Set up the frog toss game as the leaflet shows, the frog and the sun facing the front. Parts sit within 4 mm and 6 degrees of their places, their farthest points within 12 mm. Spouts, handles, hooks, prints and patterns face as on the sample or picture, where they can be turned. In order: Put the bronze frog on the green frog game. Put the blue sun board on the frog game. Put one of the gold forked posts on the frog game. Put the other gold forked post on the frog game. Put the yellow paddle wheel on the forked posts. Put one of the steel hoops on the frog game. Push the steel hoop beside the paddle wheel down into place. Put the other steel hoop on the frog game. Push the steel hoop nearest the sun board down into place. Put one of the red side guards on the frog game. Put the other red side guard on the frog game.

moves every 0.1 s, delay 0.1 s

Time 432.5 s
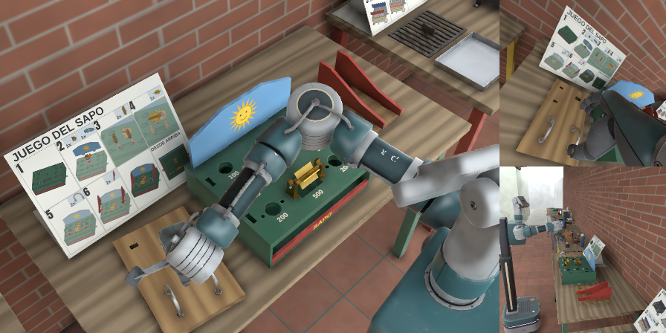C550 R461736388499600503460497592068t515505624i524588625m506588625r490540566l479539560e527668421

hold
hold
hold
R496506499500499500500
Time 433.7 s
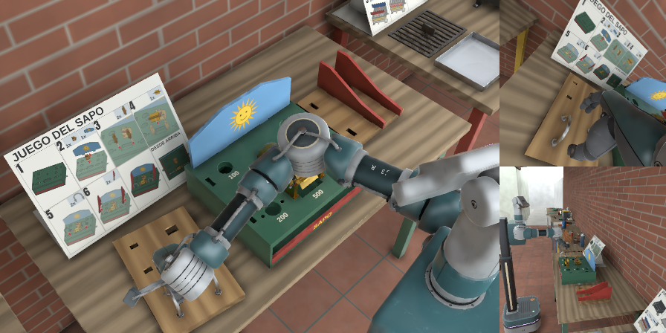C550 R456759388501600500455500589068t515505624i524588625m506588625r490540566l479539560e526692420

hold
R501500499
hold
hold
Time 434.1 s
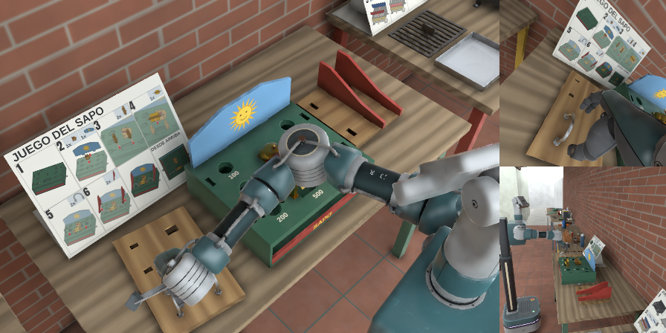C550 R456761388501600500455500589068t515505624i524588625m506588625r490540566l479539560e526693420

hold
hold
R501499500
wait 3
R499509500t500495500i500506500m500505500
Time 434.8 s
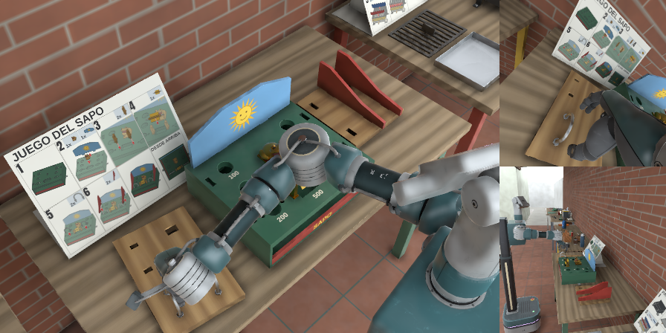C550 R456761388501600500455500589068t515505624i524588625m506588625r490540566l479539560e526693420

R497519500t500490500i500510500m500510500e502520497
R498526500e503528496
R499527500500500501500e505530496
R500524499e506529496
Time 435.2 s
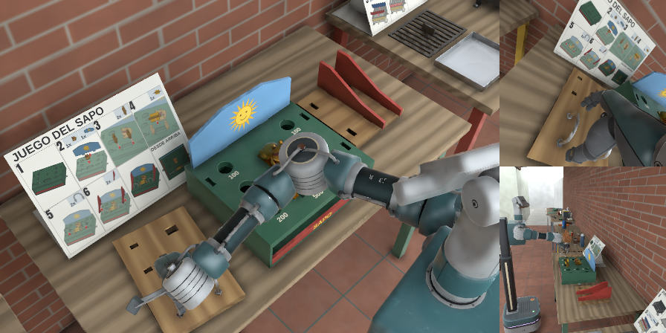C550 R455769389501600500455500589087t515496624i524597625m507598625r490540566l479539560e527703419

R500518499e506525496
R501510499
hold
hold
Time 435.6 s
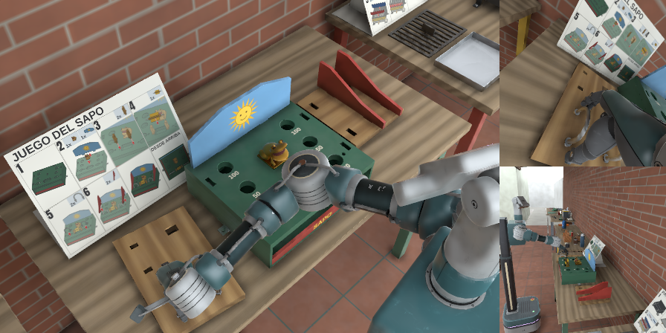C550 R455776389500600500455500589088t515495624i524598625m507598625r490540566l479539560e529709418

hold
R500500499t500506500i500493500m500494500
R500500499500500499500t500511500i500488500m500489500
Rt500511500i500487500m500488500
Rt500511500i500499500m500489500
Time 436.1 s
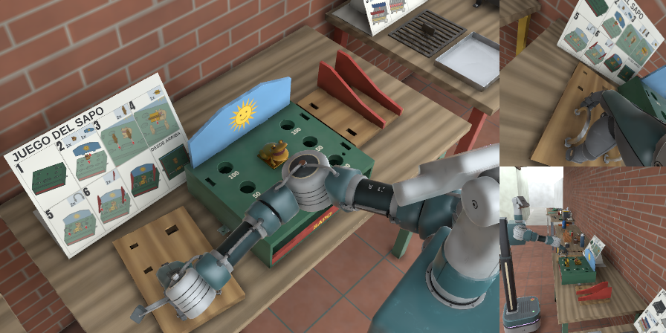C550 R455776389501600500455500589071t515503625i524589625m507590625r490540566l479539560e528709418

Rt500501500i500499500m500501500
Rt501504501i499496501m500502500r500500498l500500498
R500500499t501507500i499491500m500500499r500500497l501500497
Ri499493500r500500497
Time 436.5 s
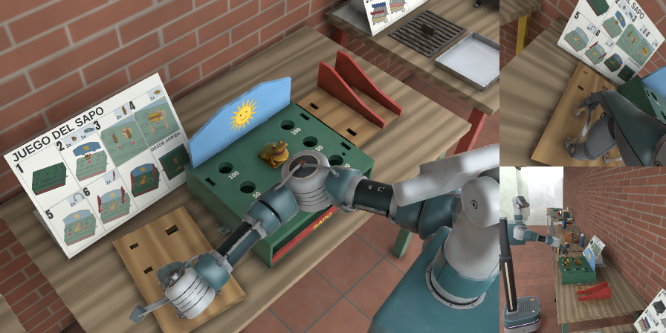C550 R455776389501600500455500589067t515506625i524589626m507587625r490540565l479539558e528709418

Rt501510500i500491500m500496500r500500497l501501497
Rt501511500i500490500m500497500r500500497
Rm500497500r500500497l500500498
Rr500500497l500500498
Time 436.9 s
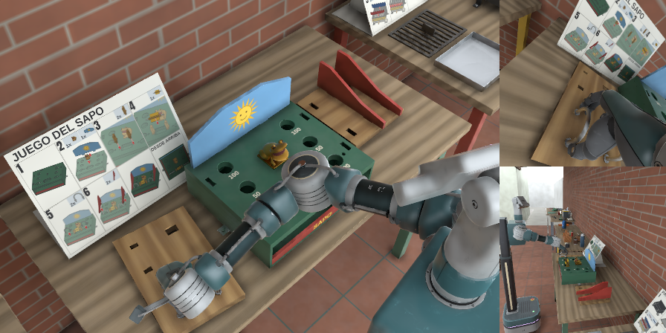C550 R455776389501600500455500589064t514507625i524588625m506582625r490540561l479540555e528709417

R500498499
R500492499r500501497l500501498
R501485499
R501477499
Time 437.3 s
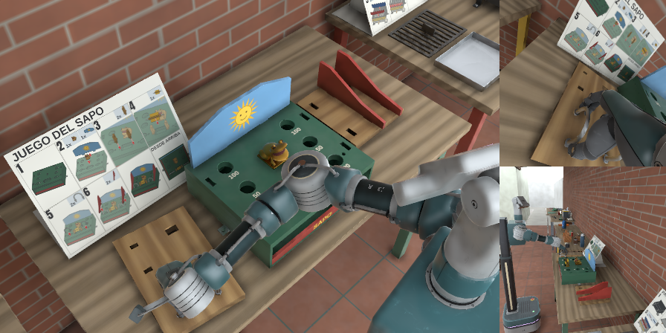C550 R455774388501600500455500589063t514507625i524588625m506581625r490541558l479541553e528708418

R502469500500499500500r500501499l500501499
R505459503500496500500
R509454508500492500500e509474521
R515461513500487500500t502511500i498490500r499501499e517474528
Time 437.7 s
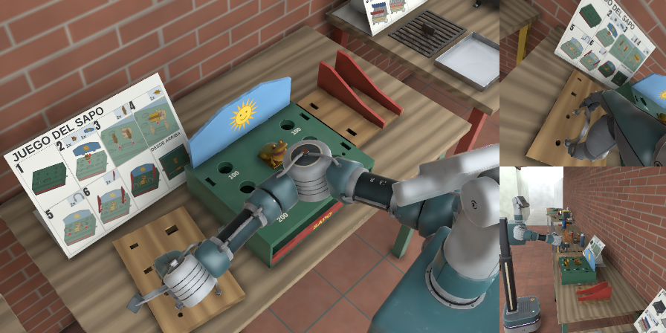C550 R456759389501600500451500587063t514507625i524588625m506581625r490542557l478542551e530700424

R520472517500484500500e526479533
R522484519500482499500
R521492518500481499500
R521496518500481500500
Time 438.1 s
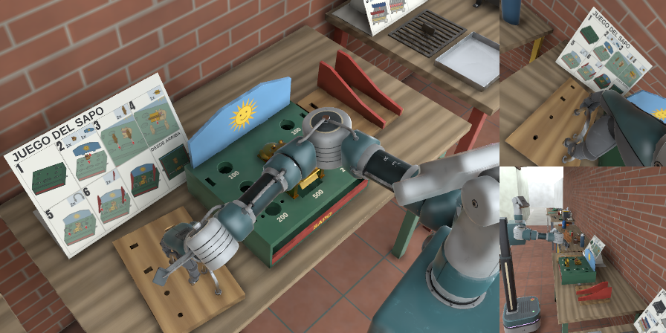C550 R464749397501600500431500573063t515507625i523588625m506581625r490542556l478542551e543693438

R521496518500482500500
R521496518500482500500
R520496518500481500500e539491521
R520496518500481500500
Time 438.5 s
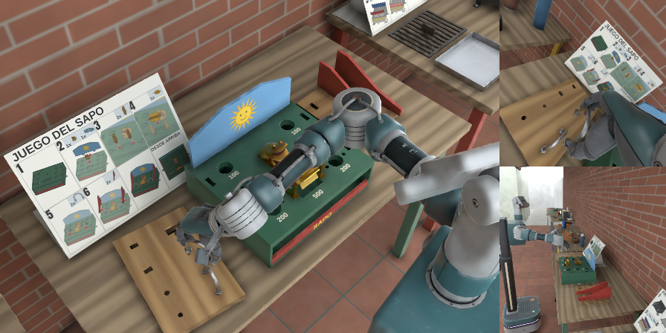C550 R474747405501600500414501550063t515507625i523588625m506581625r490542556l478542551e559691448

R521496518500482499500
R521496518500482499500
R521496518500481500500
R521496518500481500500
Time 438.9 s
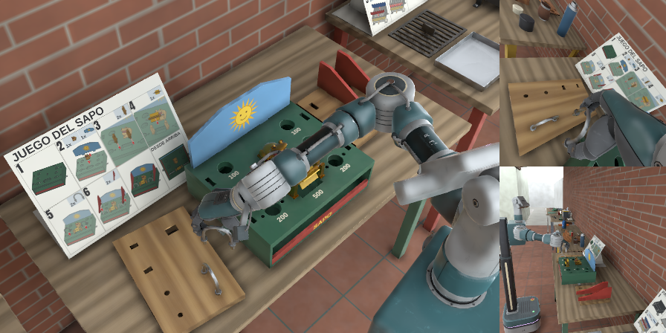C550 R483746414501600501403501524063t515507625i523588625m506581625r490542556l478542551e577688454

R521496518500482500500
R520495518500482500500
R521496518500481499500e531492502
R521496518500481499500e530493501
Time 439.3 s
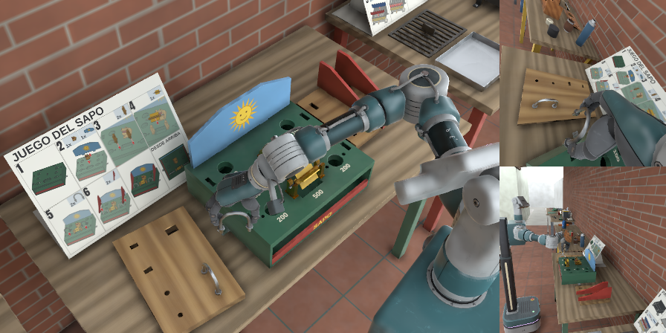C550 R492744422501600501400501497063t515507625i523588625m506581625r490542556l478542551e592685456

R521496518500481500500e528495500
R521496518500481500500
R521496517500481499500
R521496517500481499500
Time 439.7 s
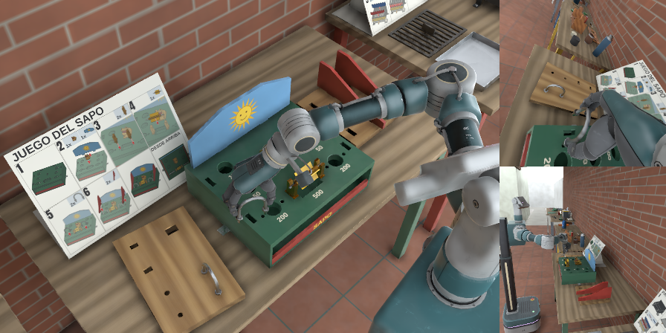C550 R501743430501600501405501469063t515507625i523588625m506581625r490542556l478542551e603684455

R520497517500481500500
R518501515500483500500
R515508511500487500500
R508512505500493500500
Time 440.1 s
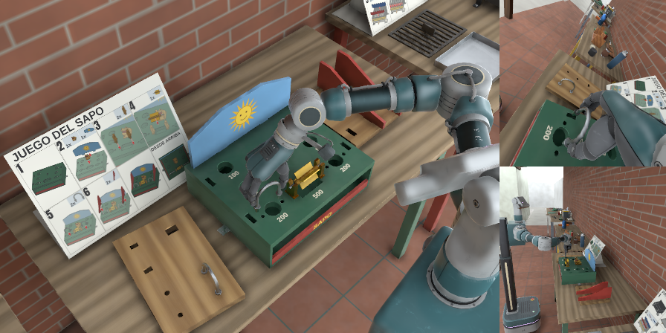C550 R510743438501600501416501446063t515507625i523588625m506581625r490542556l478542551e609686454

R503513501500497499500t500511500i500490500r500501500
R500508499
hold
hold
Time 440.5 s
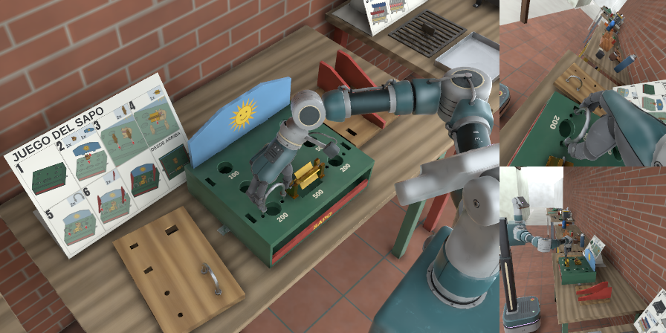C550 R511747439502600500418502442063t514507625i524588625m506581625r490543556l478542551e608688454

hold
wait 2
R501500499500502500500t503510500
R501502499499502500500
R501504499499501500500
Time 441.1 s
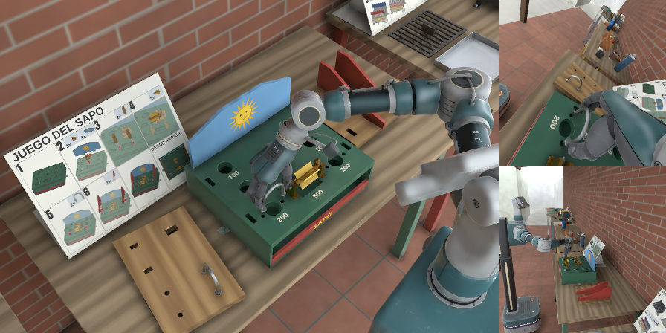C550 R511747439502600500418502444063t514507625i524588625m506581625r490543556l478542551e609688454

R500504499e499499500
R500505498
R500505498
R500505498
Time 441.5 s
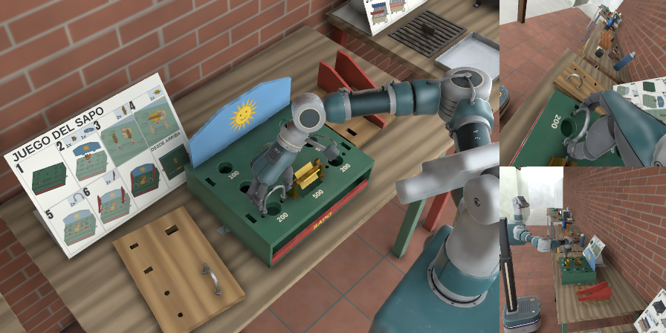C550 R511750439502600499417501444063t515507625i524588625m506581625r490543556l478542551e608688454

R500499499
hold
hold
hold
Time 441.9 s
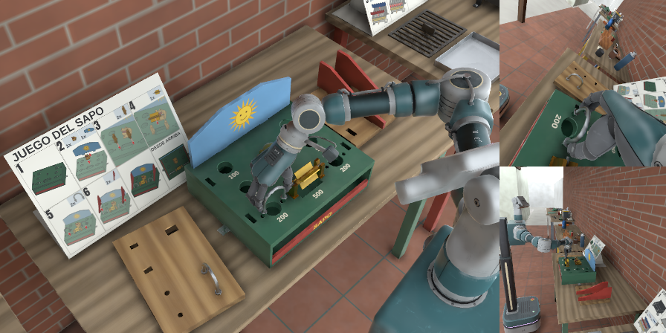C550 R511750439502600499417501444063t515507625i524588625m506581625r490543556l478542551e608688454

hold
hold
Rt500508500i499492500
Rt500503500i500497500
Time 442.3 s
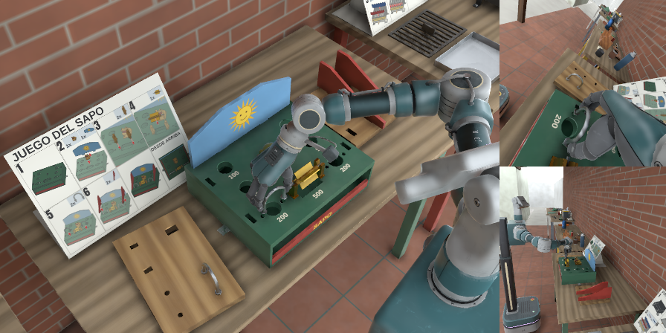C550 R511750439502600499417501444063t515507625i524588625m506581625r490543556l478542551e608688454

Rt500499500i500501500
Ri500501500m500502500
Rt500498500i500502500m500503500
Rt500498500i500502500m500503500
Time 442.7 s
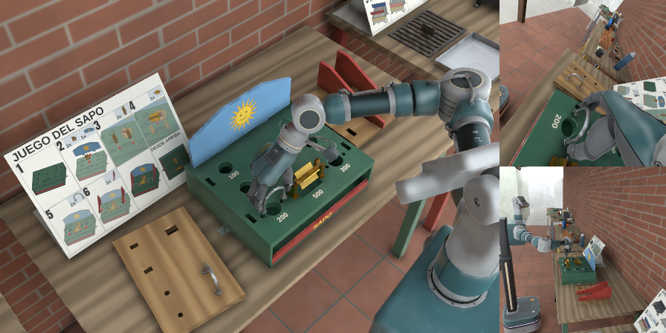C550 R511750439502600499417501444067t515505625i524590625m506583625r490543556l478542551e608688454

hold
Rt501500500
hold
R500499499i500498500m500505500r500498504l500500502
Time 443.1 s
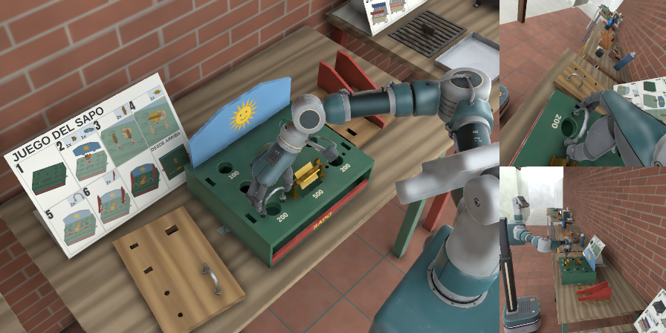C550 R511750439502600499417501444069t515504625i524592625m506584625r490543556l478542551e608688454

R500497499r500499503l501498505
R500493498m500504501
R501489498t500499500i499500500r500498504l500499502
R501481499l500500502
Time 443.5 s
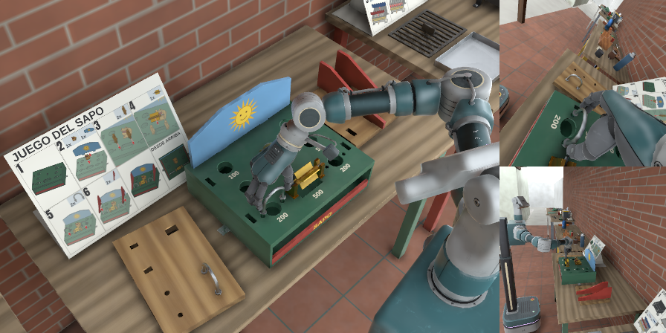C550 R511747439502600499417501444071t515504625i524590625m507590625r490541560l479540556e609687454

R503474501r500498503
R509475506r500500502l500500502
R515481511r500500502
R518490513l500500501
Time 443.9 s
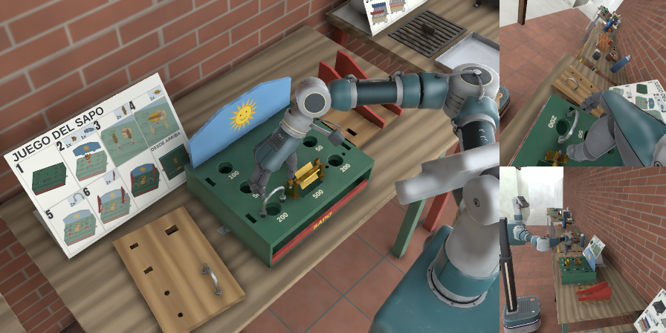C550 R515738442502600500417501444072t515503625i523590625m507590626r490539564l478540558e613685454

R517496512r500501502
R511500507
Rl501499501
hold
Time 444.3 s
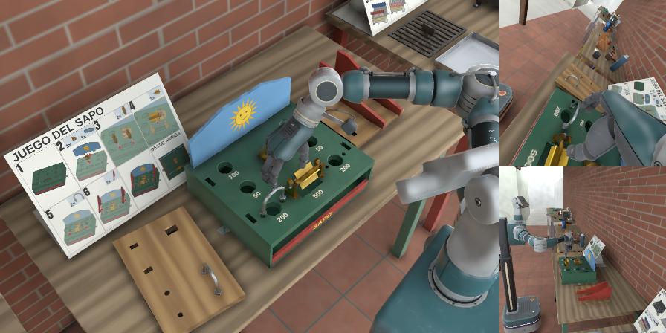C550 R520737446502600499417501444072t515503625i523590625m507590626r490540566l478540559e617685452

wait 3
R500499498
hold
R499499498
hold
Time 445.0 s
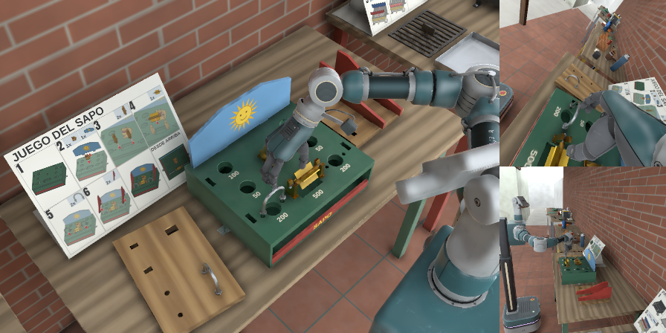C550 R520737445502600499417501444072t515503625i523590625m507590626r490540566l479539559e617685452

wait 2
R501501498
R501503498
R501505499
R501505499
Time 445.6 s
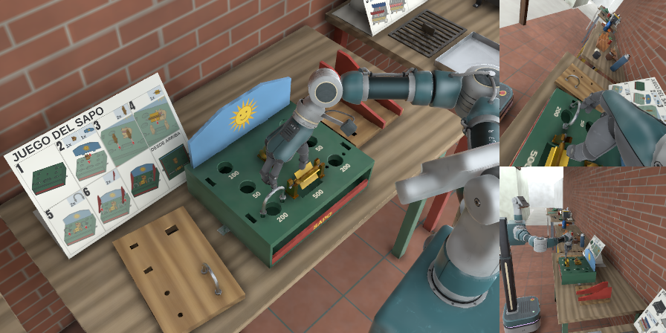C550 R520738445502600499417501444072t515503625i523590625m507590626r490540566l479539559e617685452

R500505499
R500505499
R499506499
R499507499i500498501
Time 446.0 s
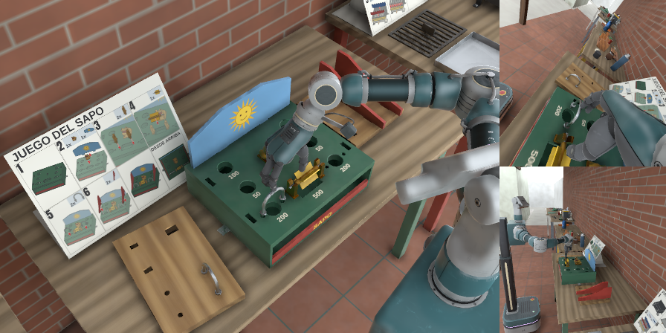C550 R520740446501600499417501444072t515503625i523592625m507590626r490540566l479539559e617686452

R500507499
R500507499e501499500
R500506499i500496500e500499500
R500506498
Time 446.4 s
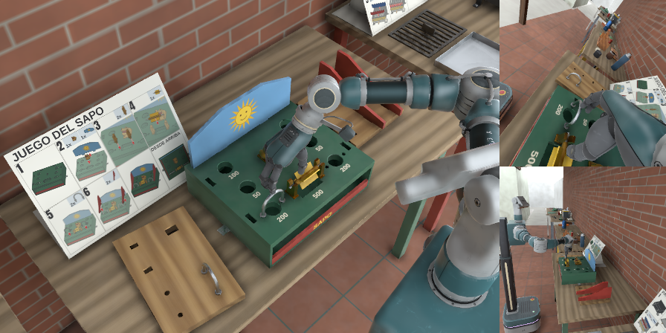C550 R519742446501600499417501444072t515503625i524592626m507590626r490540566l479539559e616686453

R501507498i500496500
R501509499i500496500
R501510499
R501499499501500499500i500495501
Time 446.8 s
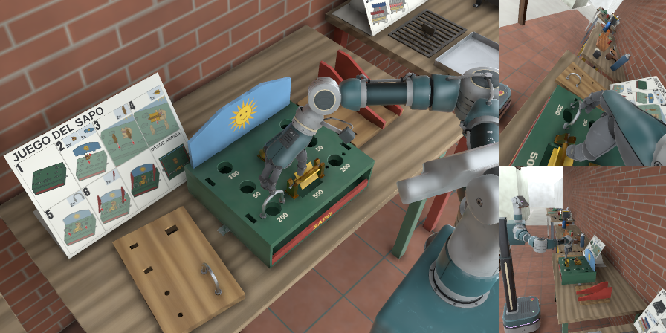C550 R519743445500600498417499444072t515503625i524591625m507590626r490540566l479539559e617686453

R501499499501500498500i500495501
hold
hold
hold
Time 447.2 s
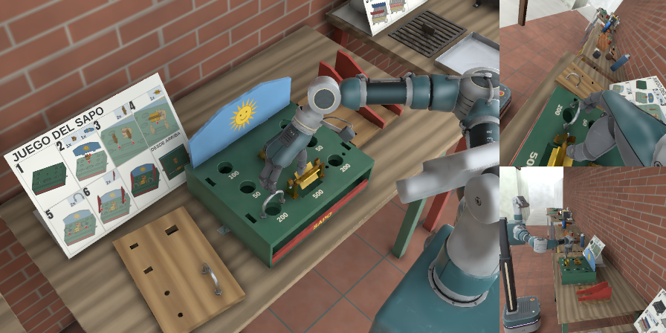C550 R519742446500600498417499444071t515503625i524589625m507590626r490540566l479539559e617686453

hold
R501492499501500499500i500498500m500499500
R501482498t500506500i499496500m500497499r500500499l500500499
R496475493501496499500t500514500i499494500m500493499r500500497l500500498
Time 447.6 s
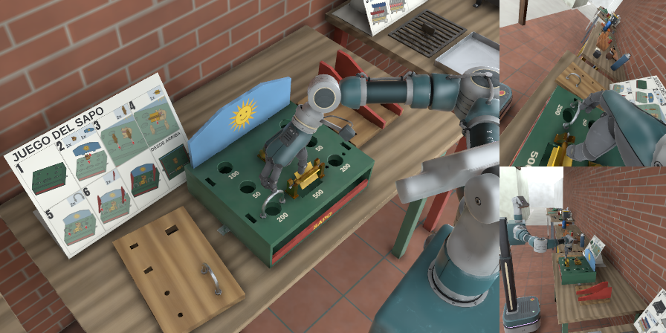C550 R519739446501600499417500444068t515505625i524587625m507588625r490540566l479539559e617685452

R490476488501491499500t500520499i499491500m500490499l501500497
R484488484501486500500t500496500i500504500m500502501r500500501l500500501
R481502480500483500500i501507500m500506501
R480508479500482500500e467502505
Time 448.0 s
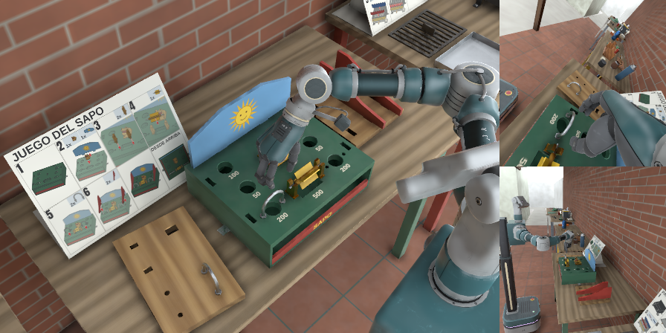C550 R513734440502600500429501429062t515510625i523587626m507586626r490540565l479539559e607685455

R480508479500481500500
R481507479500481500500
R481508478500482500500
R480509478500482501500
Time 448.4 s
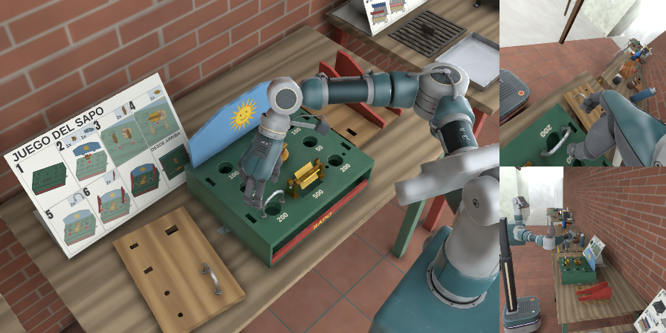C550 R504738431502600500452501412068t515506625i524588626m507588626r490540566l478539559e592686456

R480509479500482501500
R480508479501482500500
R481508479501482500500
R481508478500482500500e462503491
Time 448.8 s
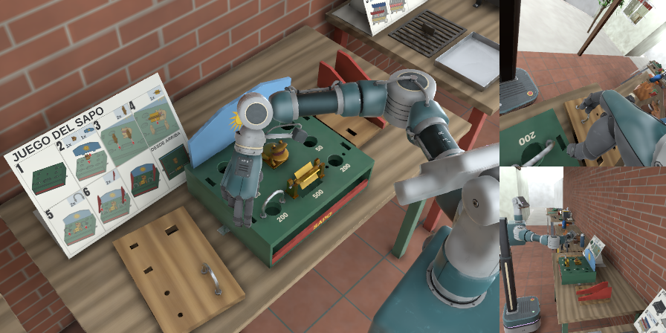C550 R496742423501600501477502403068t515506625i524588625m507588626r490540566l478539559e576690454

R481508479500482500500
R480508479501482500500
R480509479501481500500
R481508479500481501500
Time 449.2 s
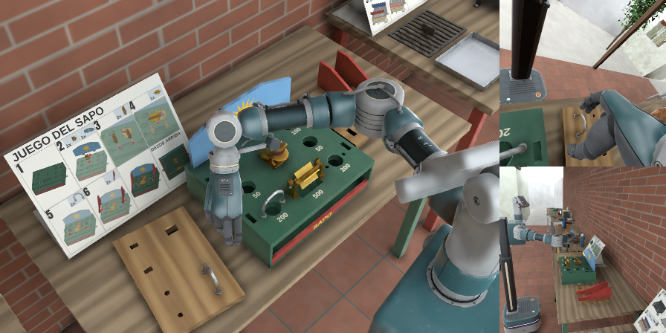C550 R487746414501600502505502400068t515506625i524588625m507588626r490540566l478539559e560691448

R481508479500482501500
R481508479500482500500e465501479
R481510479501482500500
R482518481501484500500
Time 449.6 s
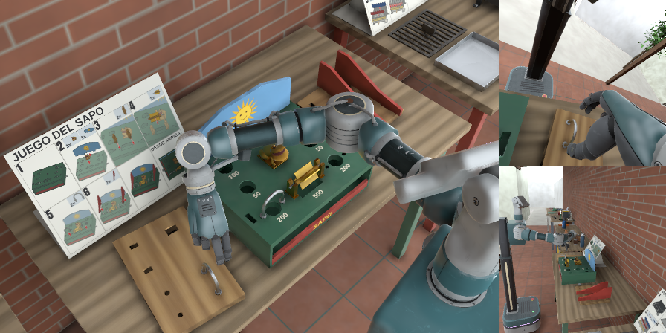C550 R478750406500600502533502406068t515506625i524588625m507588626r490540566l478539559e545693439

R486527484500487500500
R492528490500492500500
R498522496
R500512499
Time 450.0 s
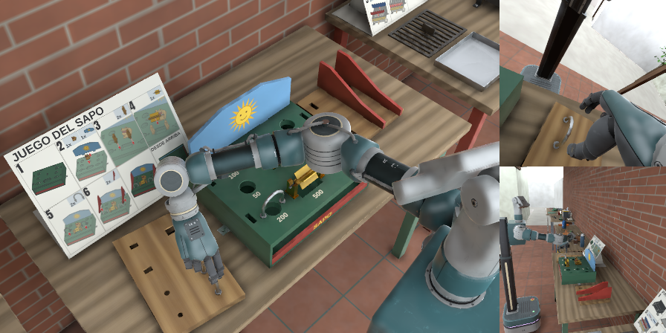C550 R474761402500600502545502411068t515506625i524588625m507588626r490540566l478539559e537698432

hold
hold
hold
R499508499t500493500i500506500m500507500
R499518499499500500500t500490500i500510500m500510500
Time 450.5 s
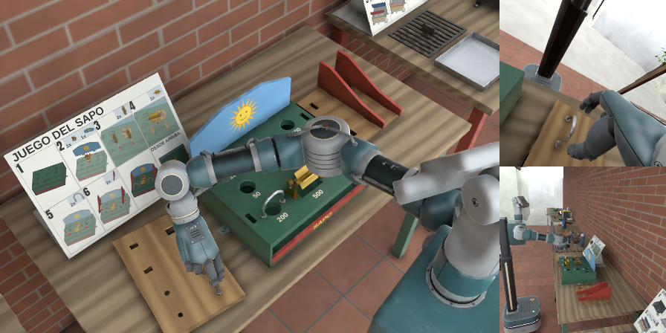C550 R474762402500600502545502411068t515505625i524589626m507589626r490540566l478539559e537700431

R499525498e496511492
R499525498
R500522499
R501518499
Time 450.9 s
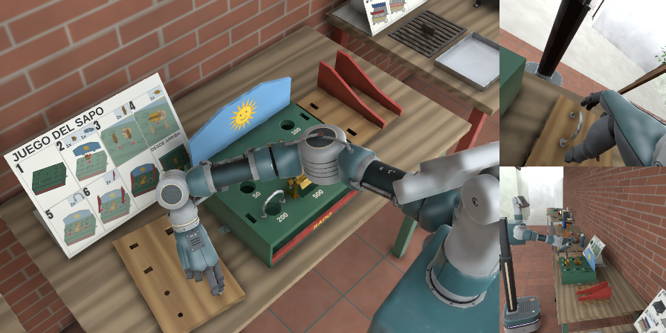C550 R473772402500600501545501411087t515496625i524598626m507598626r490540566l478539559e536705428

R501509499
hold
R500500499
hold
